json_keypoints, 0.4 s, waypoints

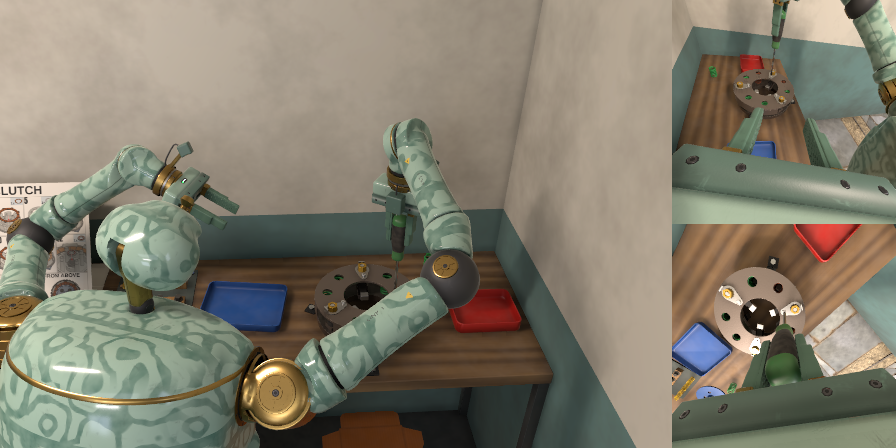R 540 -339 271, 0 0 -100, -24 -97 0, 29. L 488 11 286, 1 -91 -42, -100 0 -1, 52. Base. Camera -514 -491 991, 81 22 -55, 27 -96 2
{"right": {"points": [540.0, -339.6, 391.2, 546.3, -315.5, 271.3, 534.6, -363.0, 271.1]}, "left": {"points": [487.8, 120.1, 336.5, 452.3, 11.1, 285.9, 524.5, 11.3, 286.3]}, "base": [0.0, 0.0, 0.000]}

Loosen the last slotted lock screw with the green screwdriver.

{"right": {"points": [541.4, -338.8, 389.3, 556.5, -326.8, 269.3, 525.5, -350.3, 269.3]}, "left": {"points": [487.8, 120.2, 336.4, 452.3, 11.3, 285.8, 524.6, 11.5, 286.2]}, "base": [-0.1, -0.1, 0.000]}
